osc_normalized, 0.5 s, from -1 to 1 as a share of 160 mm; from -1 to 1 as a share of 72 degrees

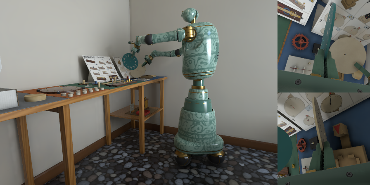R 695 -201 951, 56 44 -70, 2 -85 -53, 3. L 690 53 1061, 57 -30 -76, 1 -93 37, 3. Base. Camera -261 1734 983, 46 -87 -17, -89 -46 -2

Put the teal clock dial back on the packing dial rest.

[-0.005, 0.063, 0.401, -0.071, 0.000, -0.001, 1.00, 0.002, 0.001, 0.009, 0.000, 0.000, 0.000, 1.00, 0.000, 0.000, 0.000]
